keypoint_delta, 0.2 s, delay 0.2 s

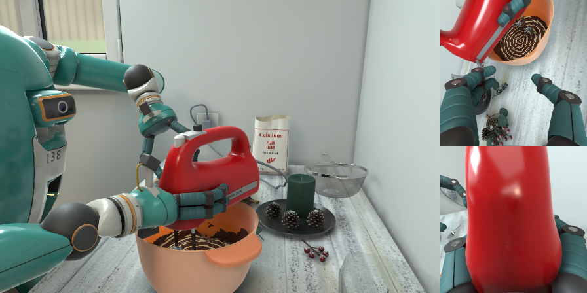R -31 236 572, 66 6 74, 75 -1 -67, 70, tips 0 -43 146, 12 43 147, -12 45 147. L -97 238 722, 41 73 -54, -88 46 -5, 60, tips 0 40 146, 12 -38 146, -12 -38 147. Base. Camera 1195, 0 27 96, 100 0 0

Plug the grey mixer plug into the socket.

R527498504510500490488500510t500543486i500466492m500465493 L500500500495501500503497500t500500500i500500500m500500500 B500500500
